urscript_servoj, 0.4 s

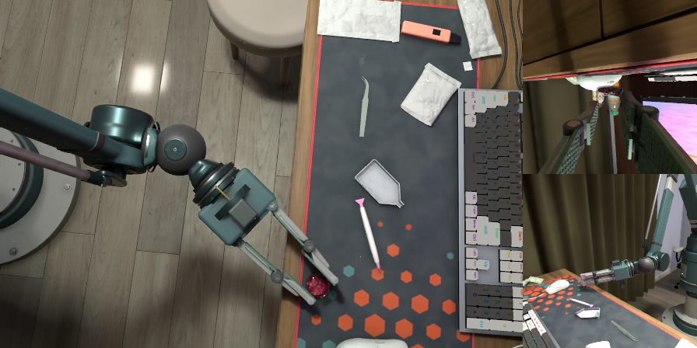R joints -46 47 160 -77 38 85, 834 566 62, 98 15 -14, -13 99 9, 36. Torso joints 19. Camera 775 505 914, -15 12 -98, 61 79 0
servoj([-0.8000, 0.8284, 2.7851, -1.3415, 0.6658, 1.4785])
rq_move(199)
set_torso([0.019])

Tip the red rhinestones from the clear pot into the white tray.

servoj([-0.8624, 0.7136, 2.5886, -0.9701, 0.7976, 1.4813])
rq_move(201)
